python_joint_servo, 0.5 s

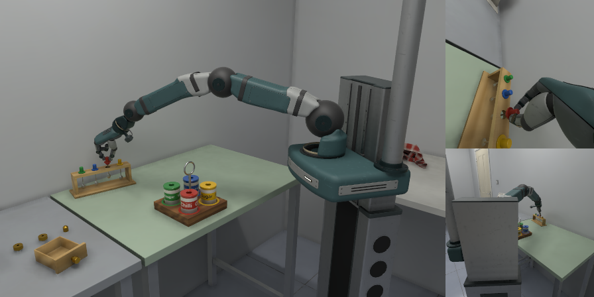R joints 32 67 48 20 -27, 741 -425 123, 1 -32 -95, 98 -19 8, 2, tips 15 34 124, 16 58 126, 7 44 68. Torso joints 701. Base. Camera 631 1031 614, -22 -92 -31, -97 24 0
arm.servo_j([0.556, 1.169, 0.841, 0.349, -0.464])
arm.gripper.move(0.002)
arm.move_thumb(0.015, 0.034, 0.124)
arm.move_index(0.016, 0.058, 0.126)
arm.move_middle(0.007, 0.044, 0.068)
torso.move(0.701)
base.move(0.000, 0.000, 0.000)

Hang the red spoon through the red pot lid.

arm.servo_j([0.549, 1.036, 0.926, 0.406, -0.468])
arm.gripper.move(0.000)
arm.move_thumb(0.016, 0.040, 0.123)
arm.move_index(0.017, 0.051, 0.124)
arm.move_middle(0.007, 0.044, 0.067)
